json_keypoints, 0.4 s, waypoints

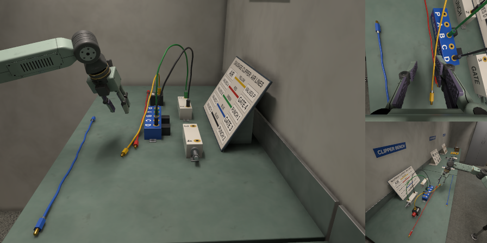R 802 -132 122, 25 46 -85, 97 -18 18, 39. Base. Camera 934 -1074 452, 8 92 -38, 100 -8 2
{"arm": {"points": [772.4, -187.3, 224.1, 773.5, -126.5, 116.5, 830.9, -137.2, 127.5]}, "base": [0.0, 0.0, 0.000]}

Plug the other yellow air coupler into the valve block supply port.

{"arm": {"points": [818.0, -220.0, 215.1, 793.2, -205.7, 94.8, 851.5, -217.4, 96.1]}, "base": [0.1, 0.1, 0.000]}
